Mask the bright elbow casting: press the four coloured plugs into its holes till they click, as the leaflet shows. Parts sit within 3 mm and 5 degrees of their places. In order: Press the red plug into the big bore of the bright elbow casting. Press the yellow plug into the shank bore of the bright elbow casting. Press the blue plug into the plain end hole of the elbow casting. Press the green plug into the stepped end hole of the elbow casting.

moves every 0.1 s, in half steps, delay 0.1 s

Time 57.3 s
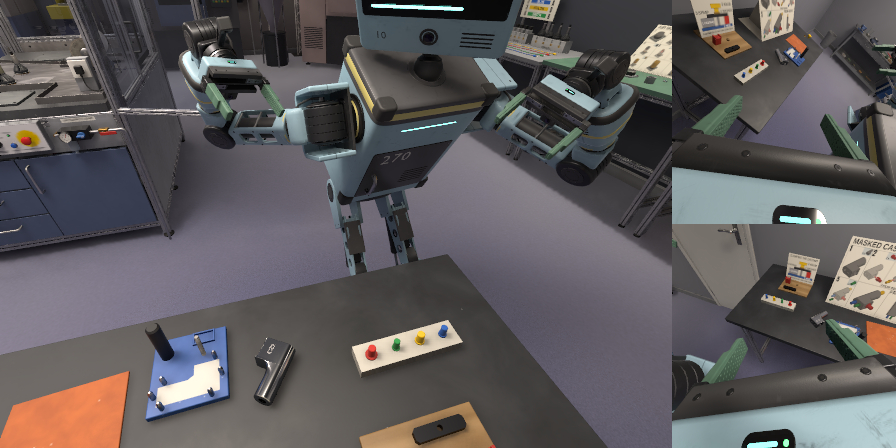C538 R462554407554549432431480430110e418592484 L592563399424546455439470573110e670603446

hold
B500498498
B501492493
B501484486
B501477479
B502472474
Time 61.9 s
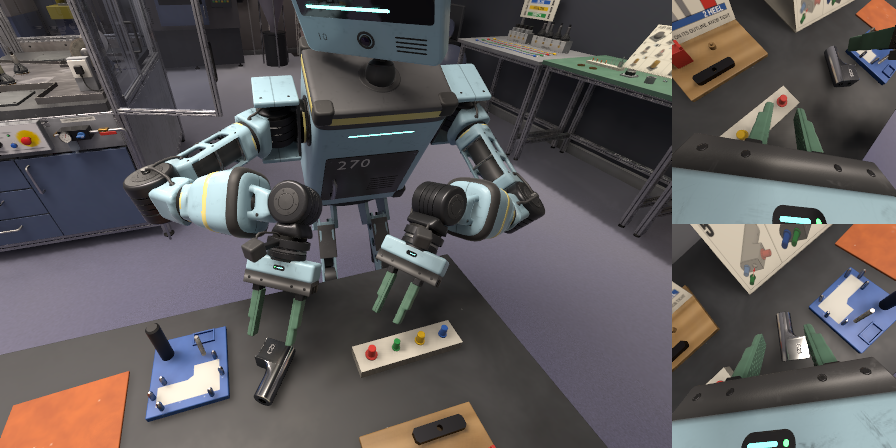C538 R475616322481577439405500530054e413586385 L521617334457570442420500560030e606609404

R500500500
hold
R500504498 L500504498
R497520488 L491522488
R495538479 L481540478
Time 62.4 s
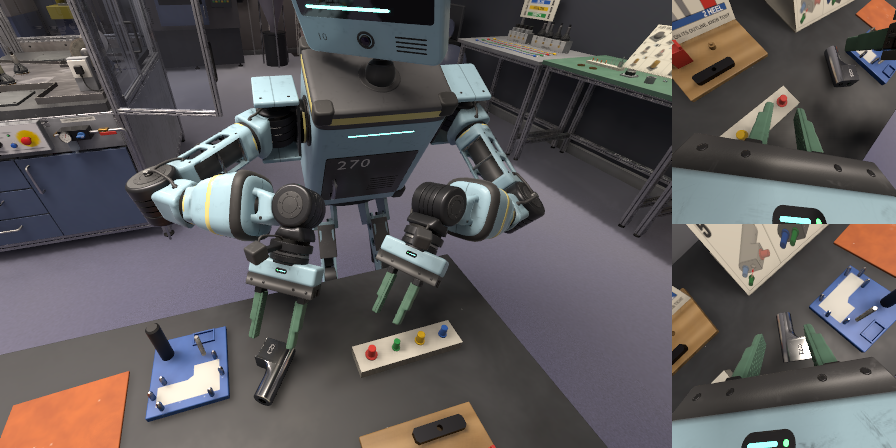C538 R475617321480576439405500531054e415587384 L521618334457570442420500560030e606609404

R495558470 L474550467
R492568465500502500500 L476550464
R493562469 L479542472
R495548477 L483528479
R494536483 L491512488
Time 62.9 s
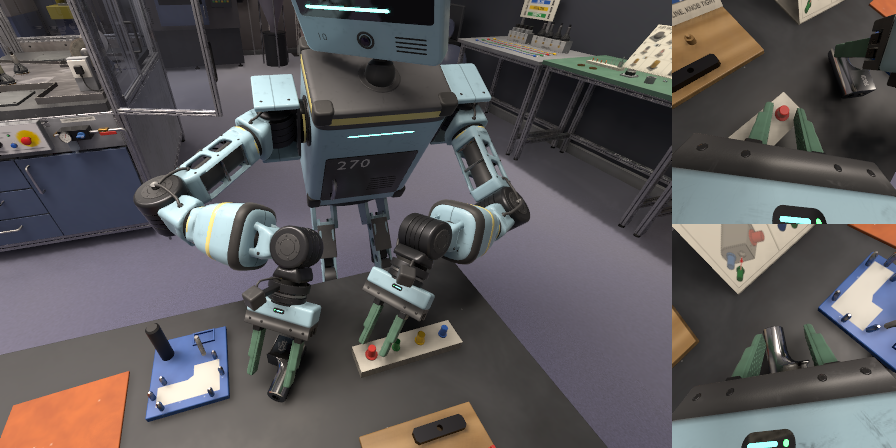C538 R473632313480577439405500532054e416593384 L515630326457570443420500560030e599612403

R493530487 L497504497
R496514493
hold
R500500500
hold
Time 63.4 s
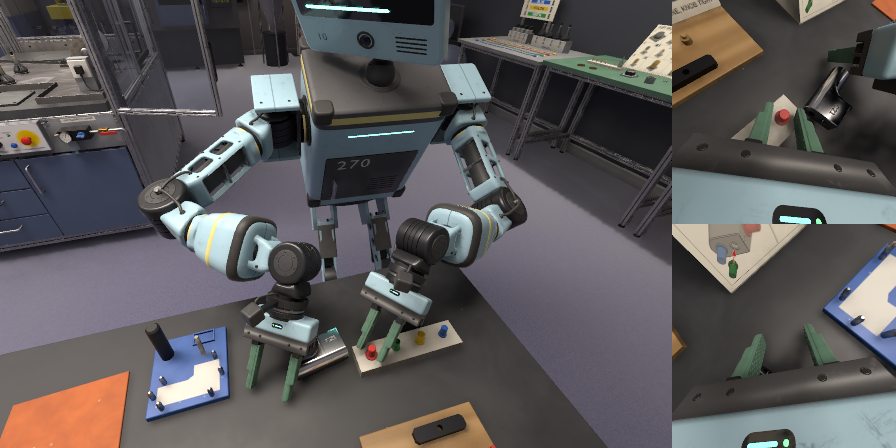C538 R472637311479577439405500532054e417595384 L514631325457570443420500560030e597612403

hold
R502476508
R506448517
R511426530e495466495
R513424540
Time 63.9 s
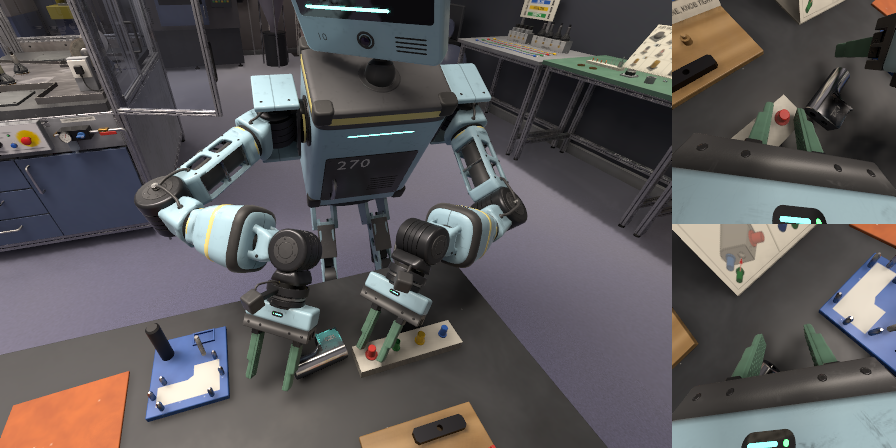C538 R473630313479576439405500532054e416593384 L514631325457570443420500560030e597612403

R513436542
R512458536
R507480521
R504494507
hold
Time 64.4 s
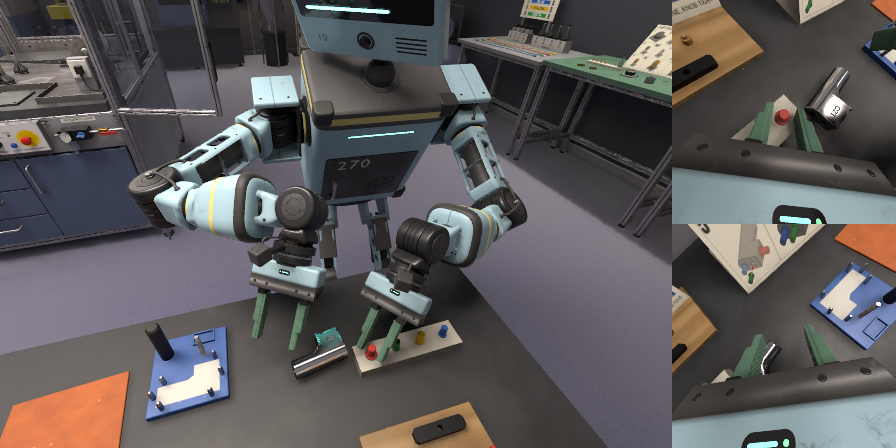C538 R476618322479576439405500532054e416588383 L514631325457570443420500560030e597612403

hold
hold
hold
L500500500500500500470
hold
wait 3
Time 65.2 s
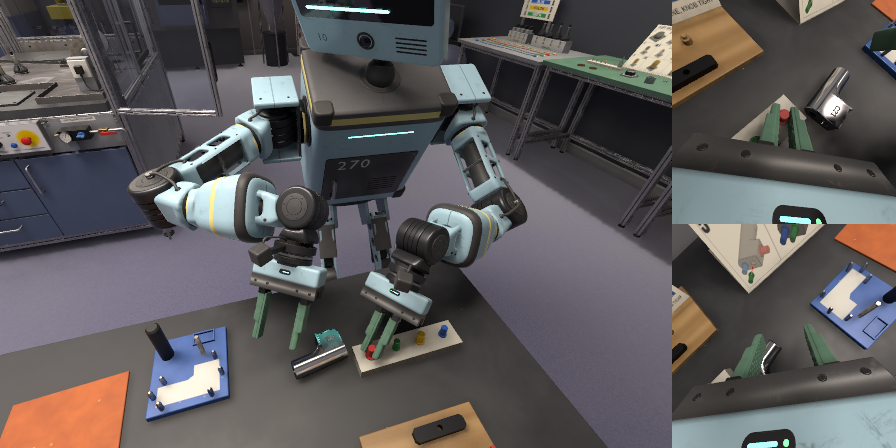C538 R476618322479577439405500532054e416588383 L514631325457570443420500560013e597612403

hold
L500488500
L500468500
L503444505502500502500
L510426516507500505500
R506500501500508500500 L526422533513498512500
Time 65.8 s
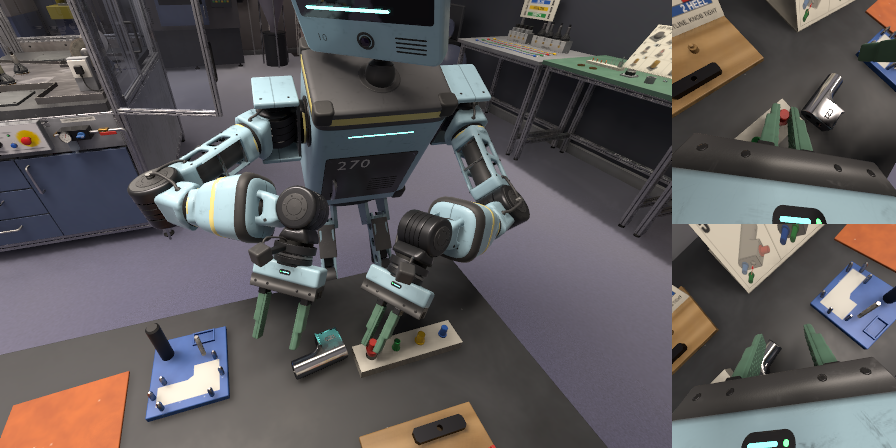C538 R476618322479577439405500532054e416588383 L515624325457570443420499560013e597610402

R517498502500520500500e534494478 L541436556523498520500
R532498505502534500500e554484466 L553452572530498524500
R541498507502544500500e574472457 L556460580533498528500
R545500509502550500500e585466457 L557462582533498528500
R545498510502552500500e588464462 L555462580533498528500
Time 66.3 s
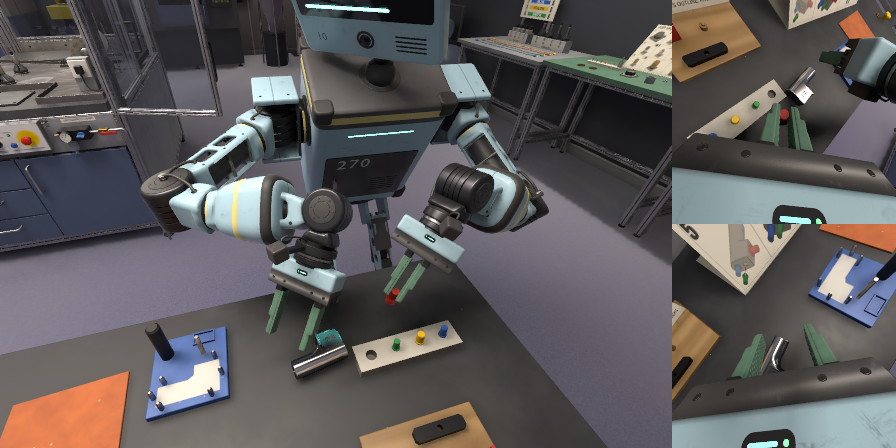C538 R482618323467577446415500553054e427585376 L525608341445571456421473555013e610608405

R545498510502554498500e586460471 L548464571530498524500
R545500510502552498500e587452477 L539472555523500520500
R541498509500546500500e579450485 L524482536515500513500
R533498509500536500500e565466490
R522496505500524498500e542478495 L501498504
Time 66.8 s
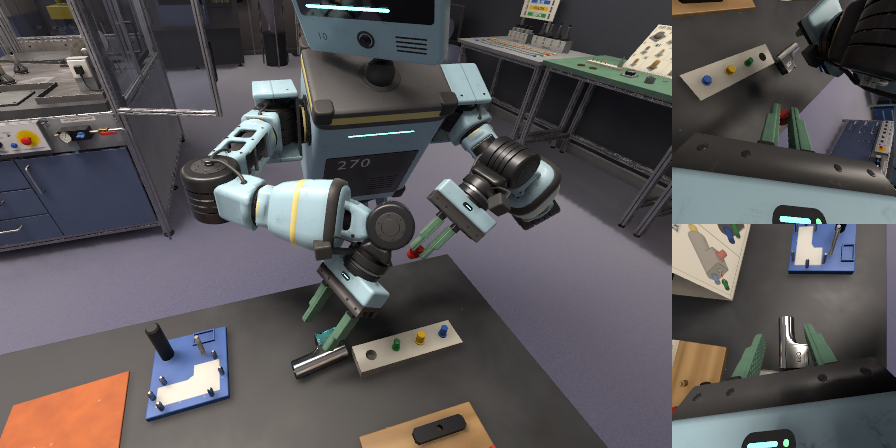C538 R494618326447578468448500586054e450573369 L537600357432567471429447545013e620613411

Re516490499
hold
hold
hold
hold
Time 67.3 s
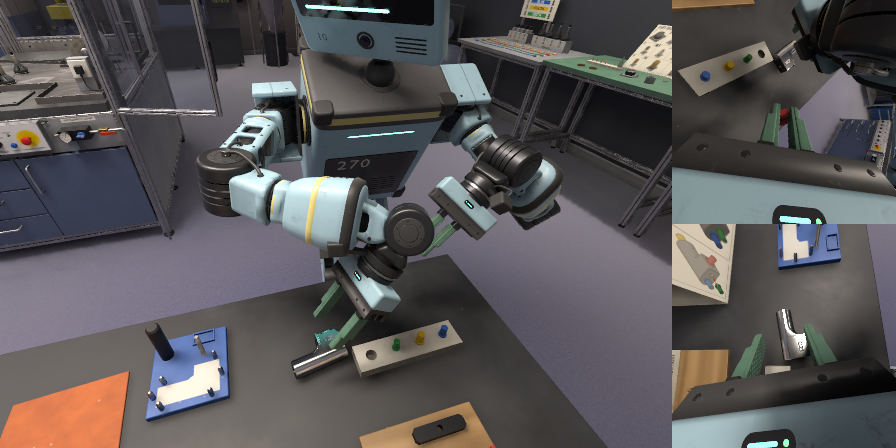C538 R496617327444579474458500591054e455570369 L537599358431567472429446545013e621613411

R490520494e494496501
R479540488502502500500e488494503
R468556485e490498500
R466566483e490500500
R470558484e490494502
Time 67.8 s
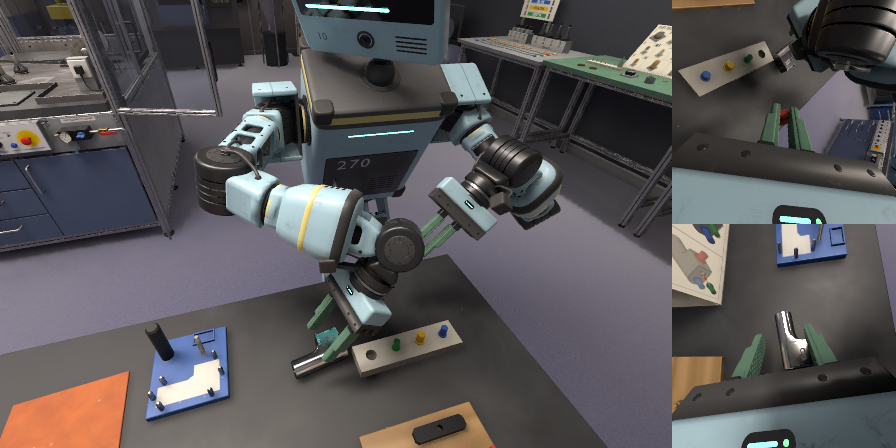C538 R492625324444579475459500591054e453570369 L537599357431567471429446545013e621613411

R477546489
R484534493
R487530495
R493514495
hold
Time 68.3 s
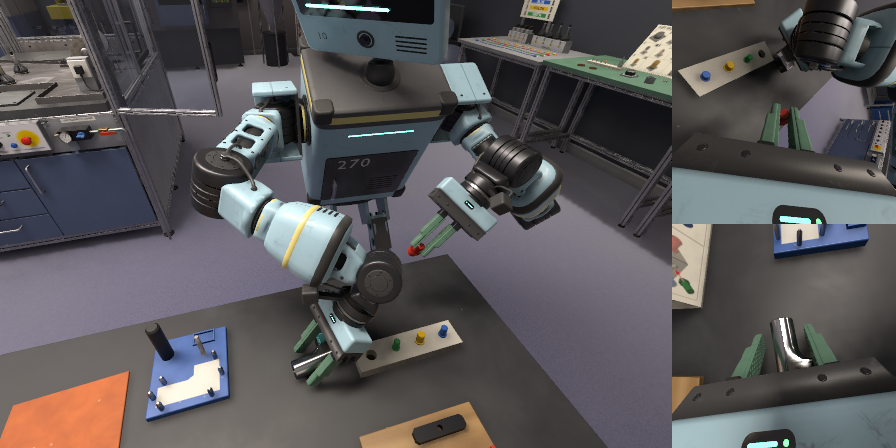C538 R487637321444579475459500591054e451571369 L537599357431567471429446545013e621612411

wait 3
R500500500500500500460
R500500500500500500460
R500500500500500500460
hold
hold
R500500500500500500460
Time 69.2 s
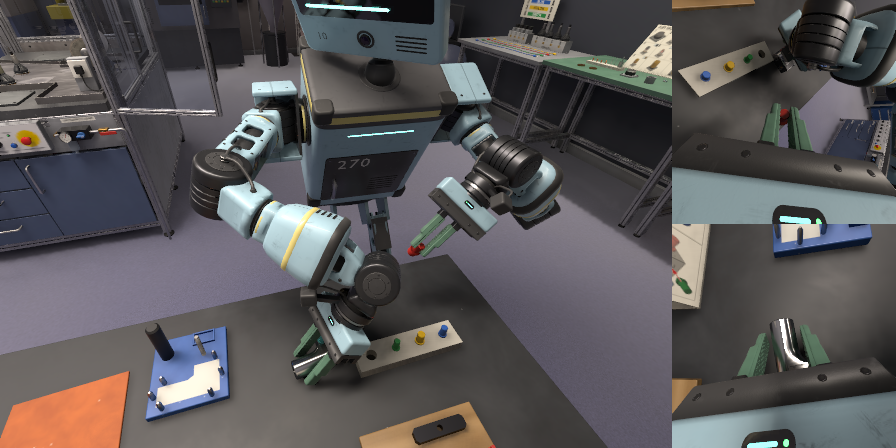C538 R486637321444579475459500591037e451572369 L537599357431567471429446545013e621612411

R500500500500500500468
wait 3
R500486500
R500460500
R502434500502496500500 L495494495
R503418497507488496500 L484486485
